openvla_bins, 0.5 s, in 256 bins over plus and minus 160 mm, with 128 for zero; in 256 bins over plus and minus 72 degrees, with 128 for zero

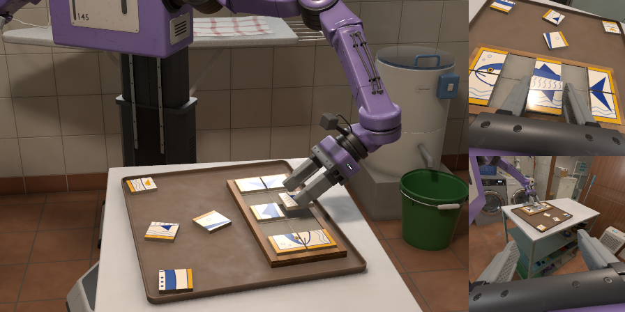R -588 -320 1479, 79 45 -41, -47 3 -88, 94. L 120 69 1236, -76 64 8, -26 -41 87, 54. Camera 643, 1 -91 -42

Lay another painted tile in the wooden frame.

128 128 128 128 128 128 255 128 140 134 128 128 128 124
